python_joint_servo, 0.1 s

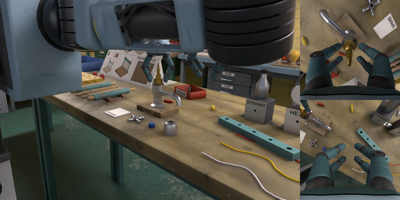R joints 90 88 -73 135 -86 79 -71, 404 -264 1048, 36 20 -91, 49 -87 0, 19, tips 18 -18 131, 19 18 131, -19 18 131, -19 -18 131. L joints 90 11 -85 85 89 -95 28, 458 -26 981, 0 0 -100, -69 72 0, 38, tips 19 27 131, 19 -27 131, -19 -27 131, -19 26 131. Torso joints 684. Base. Camera -170 -652 1174, 65 69 -30, 73 -68 1
right.servo_j([1.569, 1.542, -1.268, 2.364, -1.495, 1.381, -1.238])
right.gripper.move(0.019)
right.move_thumb(0.018, -0.018, 0.131)
right.move_index(0.019, 0.018, 0.131)
right.move_middle(-0.019, 0.018, 0.131)
right.move_ring(-0.019, -0.018, 0.131)
left.servo_j([1.573, 0.185, -1.482, 1.477, 1.561, -1.658, 0.487])
left.gripper.move(0.038)
left.move_thumb(0.019, 0.027, 0.131)
left.move_index(0.019, -0.027, 0.131)
left.move_middle(-0.019, -0.027, 0.131)
left.move_ring(-0.019, 0.026, 0.131)
torso.move(0.684)
base.move(0.000, 0.000, 0.000)

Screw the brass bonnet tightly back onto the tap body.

right.servo_j([1.572, 1.541, -1.265, 2.362, -1.491, 1.386, -1.237])
right.gripper.move(0.020)
right.move_middle(-0.019, 0.019, 0.131)
right.move_ring(-0.019, -0.019, 0.131)
left.servo_j([1.583, 0.216, -1.491, 1.537, 1.578, -1.654, 1.181])
left.move_middle(-0.019, -0.026, 0.131)
left.move_ring(-0.019, 0.027, 0.131)
torso.move(0.683)
